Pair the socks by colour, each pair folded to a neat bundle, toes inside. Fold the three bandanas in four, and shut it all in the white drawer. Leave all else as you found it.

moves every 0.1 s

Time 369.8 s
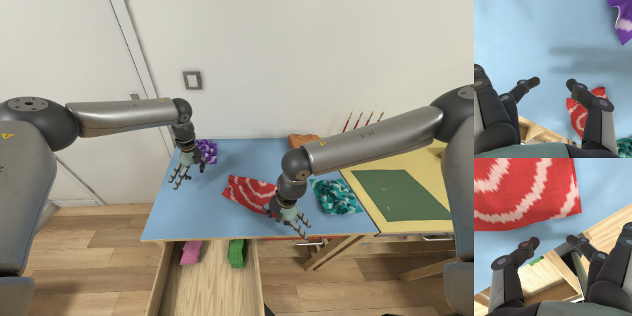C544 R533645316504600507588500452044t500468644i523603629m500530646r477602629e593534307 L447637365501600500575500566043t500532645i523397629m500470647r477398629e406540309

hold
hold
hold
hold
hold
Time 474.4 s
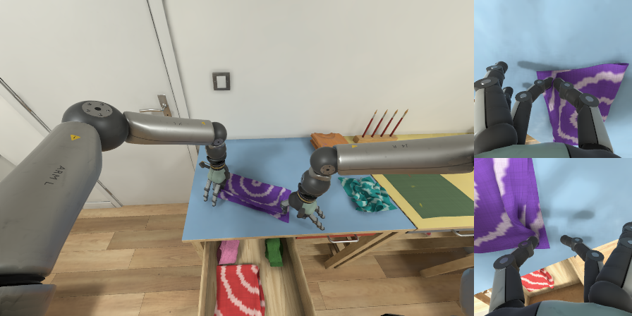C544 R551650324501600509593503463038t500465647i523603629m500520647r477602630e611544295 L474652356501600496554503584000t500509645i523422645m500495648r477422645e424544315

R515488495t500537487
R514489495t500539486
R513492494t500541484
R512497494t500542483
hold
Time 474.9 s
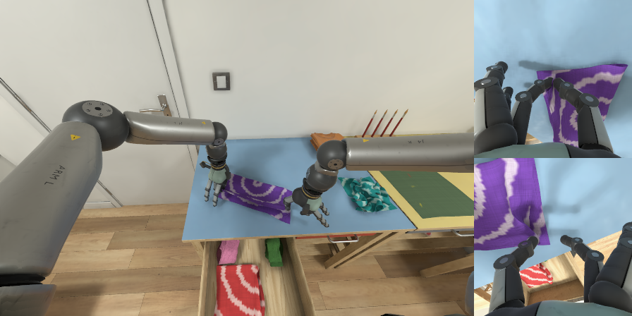C544 R553645325500600509593503463037t500465647i523603629m500520647r477602630e613541293 L475652356501600496554502584000t500509645i523422645m500496648r477422645e424544315

hold
hold
L483501504
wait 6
Rt500542483
hold
hold
hold
hold
Rt500542482
hold
hold
hold
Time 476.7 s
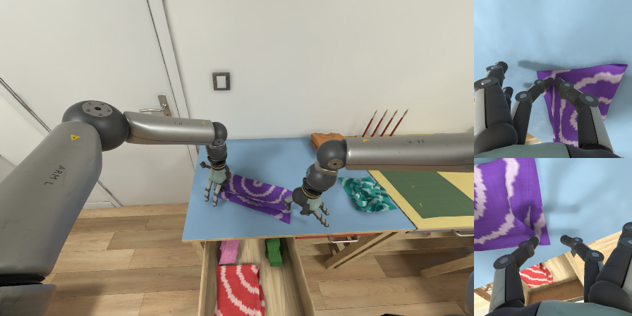C544 R553645325500600509593503463036t500466647i523603629m500520647r477602630e613541293 L475652356502600496554502584000t500509645i523422645m500496648r477422645e424544315

hold
hold
hold
hold
hold
hold
hold
hold
hold
hold
Rt500542482
hold
hold
hold
hold
hold
Rt500542481
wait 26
R510501493
R507502493 L481501504501498504500
R504503494498501495500 L480501504
R502503495 L481501504501498504500
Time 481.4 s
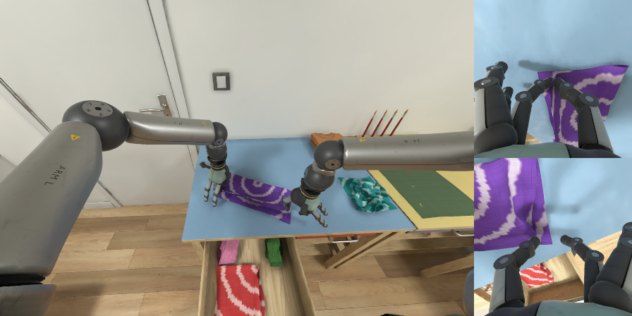C544 R551645325501600509593502463034t500469646i523603629m500520647r477602630e611541295 L475652356501600496554503584000t500509645i523422645m500496648r477422645e424544315

R500503495 L481501503
R500503494499501496500 L483501503501498504500
R500503495499501495500 L484501503
R500503496 L485501503502498503500
R499504496498501496500
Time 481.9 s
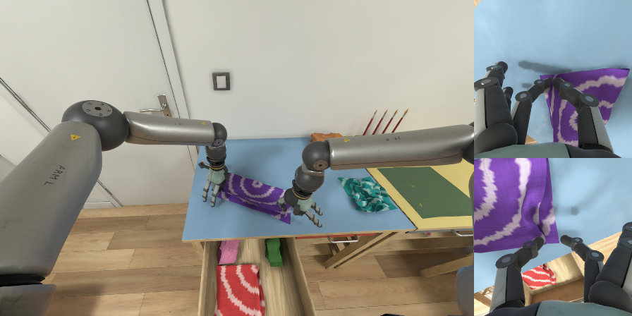C544 R546647325504600508593500463026t500476644i523603629m500520647r477602630e606541300 L473652355499600497553503585000t500509645i523422645m500495648r477422645e424544315

R499504496t500532484 L487500503501498503500
R499504497t500530485 L487500502
R499505498t500528486
R499506498t500525488
R499505499
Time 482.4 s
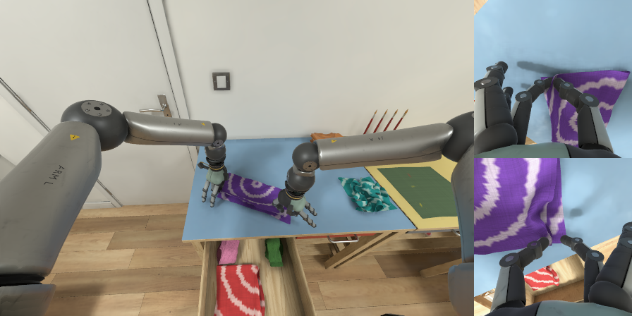C544 R542649326505600508593498463017t500485642i523603629m500520647r477602630e601543304 L472652355498600497553504585000t500509645i523422645m500495648r477422645e424544315

R498506499t500520490 L490500502
R497506499t500518491
R498505499t500515493
R500503500t500513494
R502502499t500510496e497499502
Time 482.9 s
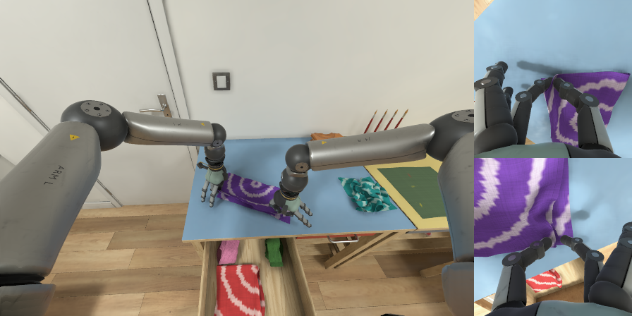C544 R539651327506600507593497463013t500489641i523603629m500520647r477602630e597544306 L471653356497600497552504585000t500509645i523422645m500495648r477422645e423544315

Rt500508497e498498501
Rt500506498
Rt500505498
Rt500504498
Rt500503498
Rt500503498
R500499499t500503499
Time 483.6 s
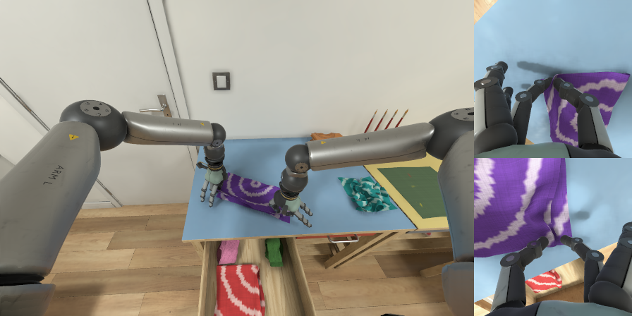C544 R540652327506600507593497462020t500483644i523603629m500520647r477602630e597543306 L471652356497600497552504585000t500509645i523422645m500495648r477422645e423544315

R498499499t500503499 L497499500
R495499500500500500500t500503499 L498499500
R493498501t500503499 L499499500
R492498502500500501500t500502499 L500499499
R492498503t500501500 L501499498500500499500
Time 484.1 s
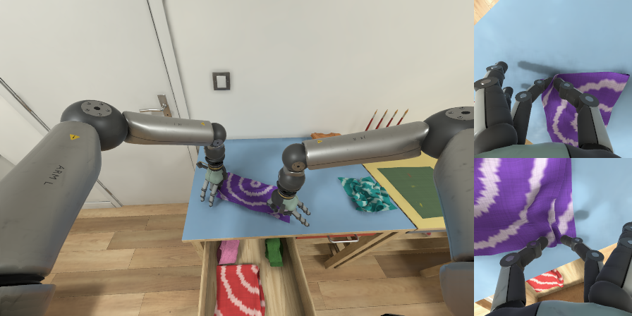C544 R537651328506600507593497463019t500483644i523603629m500520647r477602630e595543307 L471652356496600497552504585000t500509645i523422645m500495648r477422645e424544315

R492498502t500498500 L502499498
R492498502501500501500t500496501 L502499499
R492498502t500495501 L502499499
R492498502 L502499498500500499500
R493498501
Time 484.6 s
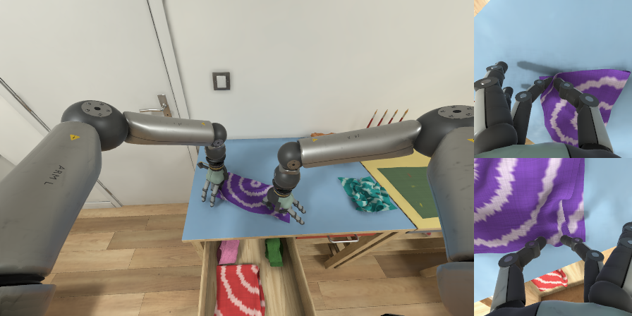C544 R533651329504600508593499463023t500479644i523603629m500520647r477602630e592543309 L472652356498600497552504585000t500509645i523422645m500495648r477422645e423544315

R495498501 L500499499
hold
hold
hold
R502499498501499503500 L502500499499500500500
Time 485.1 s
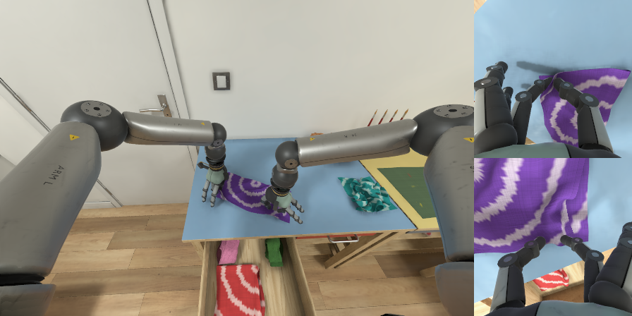C544 R532650330504600508593499463024t500479645i523603629m500520647r477602630e591543309 L472652356498600497552504585000t500509645i523422645m500495648r477422645e423544315

R504499497501499506500 L503500500498500501500
R506500496501500508500 L504500500496500501500
R506501497501500508500 L504501499496501501500
R504503497500499505500 L502502499
R501505498 L500502499
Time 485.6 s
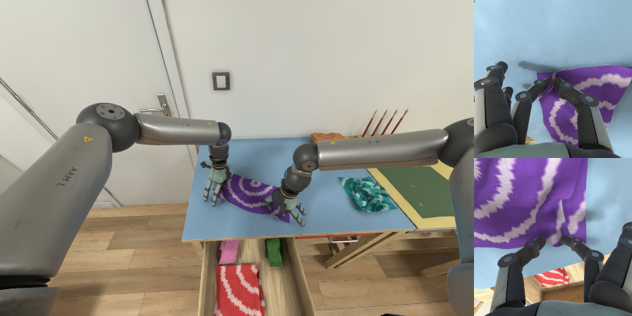C544 R534652329492599509593511464024t500478645i523603629m500520647r477602630e602546303 L474653356496600492553509585000t500509645i523422645m500495648r477422645e428545316

R499505499500500501500 L498502499
R499504499
L499500499
R500500499
hold
hold
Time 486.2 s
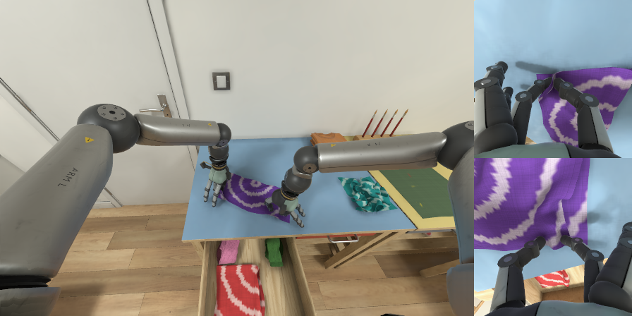C544 R535653329491599509593511464024t500478645i523603629m500520647r477602630e603547303 L474654356497600492553509585000t500509645i523422645m500495648r477422645e429546316

hold
L499500499
L500501499
L500501498
L499501498
hold
L499501499
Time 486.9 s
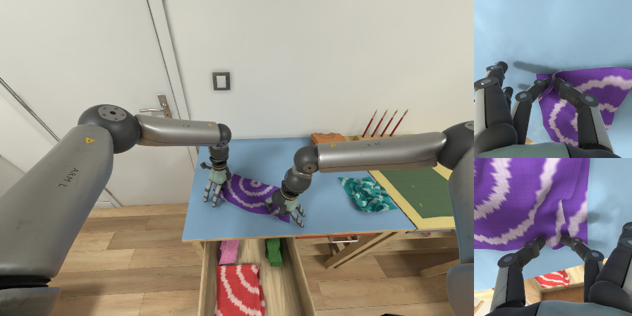C544 R535653329491599509593511464024t500478645i523603629m500520647r477602630e603547303 L474654356497600492553508585000t500509645i523422645m500495648r477422645e429546316

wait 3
R499500499
hold
R499500499
R499500499
R500501499
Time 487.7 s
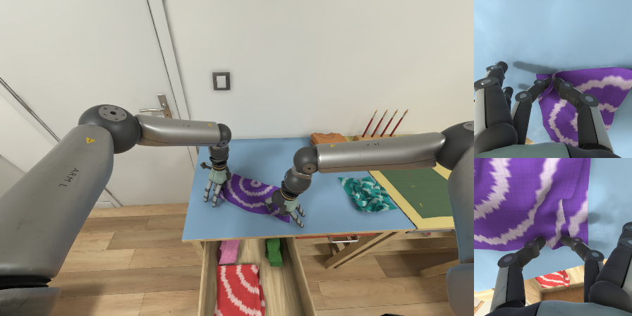C544 R534654329491599509593511464024t500478645i523603629m500520647r477602630e603548303 L474654356497600492553508585000t500509645i523422645m500495648r477422645e429546316

hold
hold
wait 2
R501500499
R503500498
R504500497
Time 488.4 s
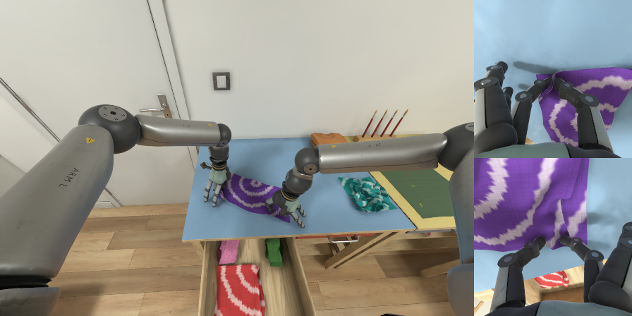C544 R536654328491599509593511464023t500478645i523603629m500519646r477602630e604548302 L474654356497600492553508585000t500509645i523422645m500495648r477422645e429546316

R504500497500500499500m500502501
R504500497
R505500497m500503501
R505501497
R505501497m500504501
